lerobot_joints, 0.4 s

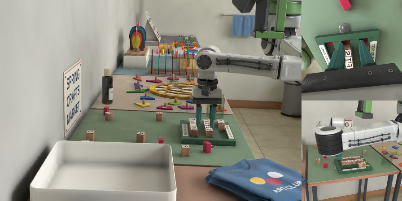R joints -100 84 91 114 -84 -92 74, 615 266 71, -1 0 -100, 100 5 -1, 35. Torso joints 327. Base. Camera 769 1767 508, 2 -97 -24, -100 -3 3
{"j1.pos": -100.0, "j2.pos": 83.7, "j3.pos": 91.1, "j4.pos": 113.5, "j5.pos": -84.1, "j6.pos": -91.8, "j7.pos": 73.9, "grip.pos": 37, "t1.pos": 327.1, "forward.pos": 0.0, "left.pos": 0.0, "turn_left.pos": 0.0}

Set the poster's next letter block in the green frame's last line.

{"j1.pos": -94.7, "j2.pos": 83.7, "j3.pos": 90.3, "j4.pos": 92.5, "j5.pos": -83.6, "j6.pos": -90.0, "j7.pos": 86.8, "grip.pos": 37, "t1.pos": 326.6, "forward.pos": 0.0, "left.pos": 0.0, "turn_left.pos": 0.0}
